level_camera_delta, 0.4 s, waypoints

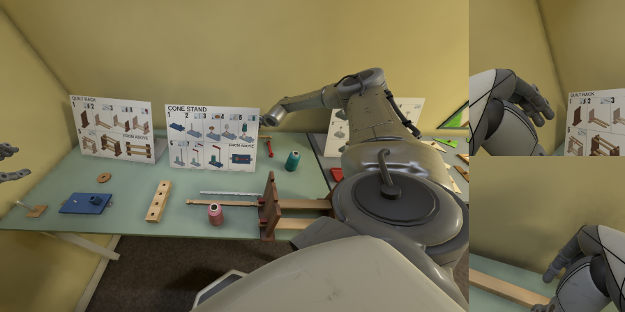R 96 590 742, -41 91 4, 9 0 100, 18, tips 15 27 134, 16 74 135, 7 47 80, -11 44 71. L -553 310 267, -7 73 68, 59 58 -56, 45, tips 14 -20 134, 25 -81 135, 7 -81 135, -11 -82 132. Base. Head -30 47. Camera 635, 0 73 68, 100 0 0

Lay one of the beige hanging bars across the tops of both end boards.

R500511500500500500500t500500500i499500500m500500500r500500500 L500500500500500500501t500500500i500500500m500499500 B500500500
